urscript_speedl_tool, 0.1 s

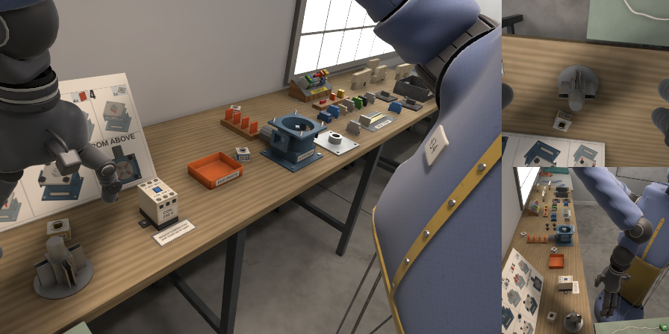R -240 329 352, -11 99 10, -69 0 -73, 135, tips 0 -80 177, 15 77 178, -15 77 178. Base. Camera 1424, 5 54 84, 99 -10 0

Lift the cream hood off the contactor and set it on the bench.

speedl(in_tool([-0.125, -0.201, 0.021, -0.01, 0.12, 0.01]), a=5)
rq_move(56)
set_thumb([0.000, 0.012, 0.007])
set_index([0.000, -0.040, 0.007])
set_middle([0.000, -0.040, 0.008])
set_base([0.000, 0.000, 0.00])
